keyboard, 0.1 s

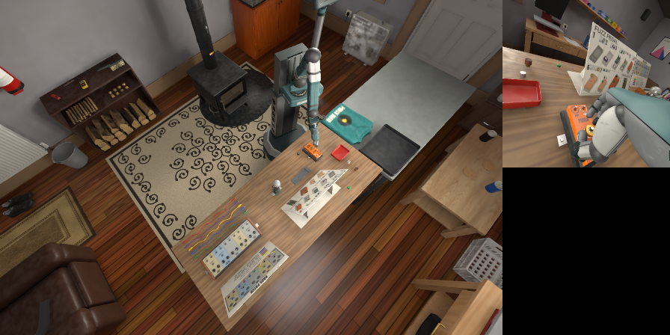R 382 1456 866, 22 97 -9, -10 -7 -99, 17, tips 17 25 106, 17 69 107, 6 44 74. Base. Camera 1551, -7 90 42, 100 7 0

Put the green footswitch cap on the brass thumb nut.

> d17 f3 s10 e1 l3
